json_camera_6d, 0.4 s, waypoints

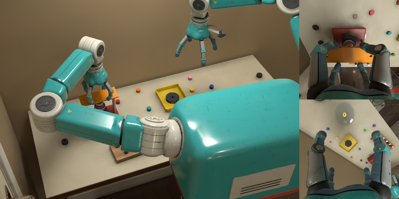R 171 -179 1477, 0 70 71, -97 19 -18, 126, tips 0 -73 123, 72 0 123, 0 72 123, -72 0 123. L -190 -18 1499, 2 72 69, 42 -63 65, 69, tips 0 41 122, 40 0 123, 0 -41 123, -41 0 123. Base. Camera 1230, 0 -70 -71
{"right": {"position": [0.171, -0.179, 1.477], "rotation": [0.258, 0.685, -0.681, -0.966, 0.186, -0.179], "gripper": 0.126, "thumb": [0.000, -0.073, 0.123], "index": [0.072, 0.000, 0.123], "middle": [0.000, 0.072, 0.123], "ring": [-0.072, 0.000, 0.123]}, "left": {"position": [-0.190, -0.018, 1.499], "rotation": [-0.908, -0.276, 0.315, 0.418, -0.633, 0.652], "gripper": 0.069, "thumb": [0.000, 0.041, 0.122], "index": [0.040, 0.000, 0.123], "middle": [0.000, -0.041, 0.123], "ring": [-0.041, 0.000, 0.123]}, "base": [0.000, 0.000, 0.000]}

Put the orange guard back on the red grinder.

{"right": {"position": [0.171, -0.179, 1.478], "rotation": [0.258, 0.685, -0.681, -0.966, 0.186, -0.179], "gripper": 0.126, "thumb": [0.000, -0.073, 0.123], "index": [0.072, 0.000, 0.123], "middle": [0.000, 0.072, 0.123], "ring": [-0.072, 0.000, 0.123]}, "left": {"position": [-0.189, -0.019, 1.500], "rotation": [-0.899, -0.238, 0.368, 0.436, -0.564, 0.701], "gripper": 0.054, "thumb": [0.000, 0.031, 0.121], "index": [0.022, 0.003, 0.120], "middle": [0.000, -0.023, 0.119], "ring": [-0.024, 0.002, 0.119]}, "base": [0.000, 0.000, 0.000]}
